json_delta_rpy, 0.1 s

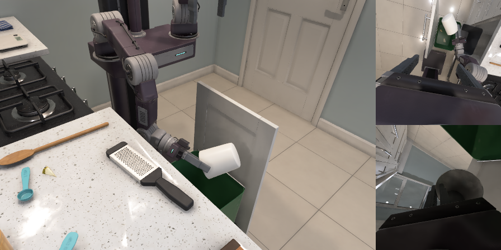R 585 -129 714, 90 36 -25, -44 68 -59, 10. L 408 -6 1181, 0 0 -100, 0 -100 0, 110. Camera 1060 -640 1442, -60 52 -61, 64 77 3

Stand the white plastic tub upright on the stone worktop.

{"right": {"position": {"x": -0.8, "y": 0.3, "z": 9.2}, "rotation": {"roll": -6.5, "pitch": -0.3, "yaw": 2.7}, "grip": 0.00}}
